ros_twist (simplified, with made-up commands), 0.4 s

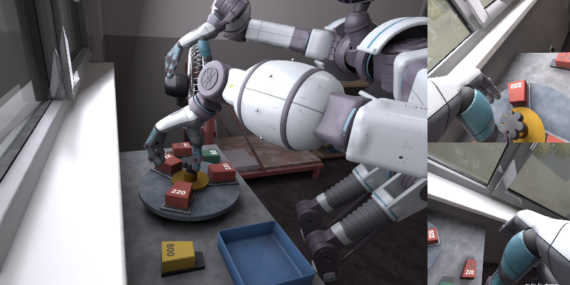R 655 24 301, 0 0 -100, 100 0 0, 119, tips 21 -14 152, 30 130 154, 6 130 155. L 656 314 131, 0 -1 -100, -97 24 0, 79, tips 20 -3 153, 29 -103 155, 6 -103 154. Camera 550 962 484, 2 -91 -41, -100 -4 6

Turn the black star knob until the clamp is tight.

right_twist: {linear: {x: 0.001, y: -0.001, z: 0.000}, angular: {x: 0.00, y: 0.00, z: 0.00}}
right_gripper: {position: 0.119}
right_thumb: {thumb_x: 0.000, thumb_y: 0.000, thumb_z: 0.000}
right_index: {index_x: 0.000, index_y: 0.000, index_z: 0.000}
right_middle: {middle_x: 0.000, middle_y: 0.000, middle_z: 0.000}
left_twist: {linear: {x: 0.062, y: -0.048, z: -0.001}, angular: {x: 0.01, y: -0.01, z: 0.35}}
left_gripper: {position: 0.068}
left_thumb: {thumb_x: 0.002, thumb_y: -0.009, thumb_z: 0.000}
left_index: {index_x: -0.001, index_y: 0.003, index_z: 0.000}
left_middle: {middle_x: 0.000, middle_y: 0.000, middle_z: 0.000}
